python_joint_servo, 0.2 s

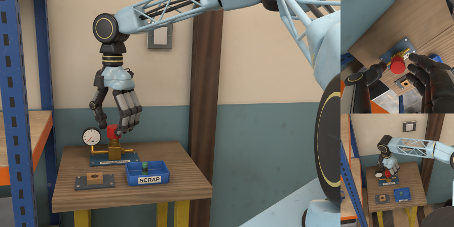R joints 49 64 68 86 -59 72 -173, 801 -122 115, -1 0 -100, -94 -35 0, 55, tips 0 -40 176, 30 38 178, 0 38 178, -30 38 178. Torso joints 479. Camera -7 375 398, 72 -65 -25, -66 -75 3
arm.servo_j([0.848, 1.109, 1.190, 1.501, -1.038, 1.263, -3.023])
arm.gripper.move(0.055)
arm.move_thumb(0.000, -0.040, 0.176)
arm.move_index(0.030, 0.038, 0.178)
arm.move_middle(0.000, 0.038, 0.178)
arm.move_ring(-0.030, 0.038, 0.178)
torso.move(0.479)

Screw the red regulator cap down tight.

arm.servo_j([0.847, 1.113, 1.184, 1.505, -1.041, 1.254, -3.021])
arm.move_middle(0.000, 0.039, 0.178)
